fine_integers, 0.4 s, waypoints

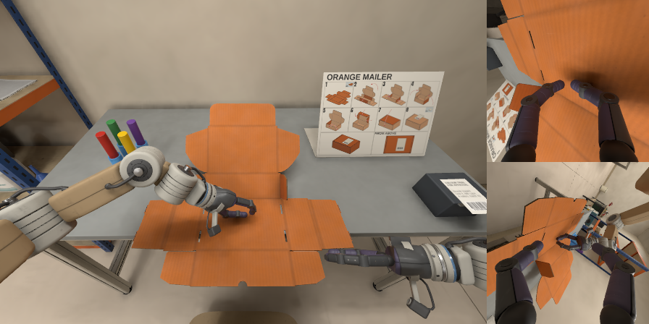R 257 -192 873, 21 90 -37, -39 43 82, 79, tips 0 -48 146, 0 48 147. L 397 -11 803, 15 -63 -76, 3 77 -64, 9, tips 0 12 145, 0 -13 147. Base. Head 0 45. Camera 106 -1 1300, 71 0 -71, 0 -100 0
25715,-19155,87289,-3071,23010,14669,7930,0,-4838,14606,0,4752,14677,39731,-1130,80303,-338,28109,-10171,863,0,1231,14482,0,-1292,14662,0,0,0,-13,7837

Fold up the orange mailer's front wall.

20169,-18006,84472,-125,22226,15952,7926,0,-4858,14607,0,4798,14659,39941,-1322,79468,-804,29461,-9678,2773,0,3145,15064,0,-1375,14679,2,-2,-3,-4,7838
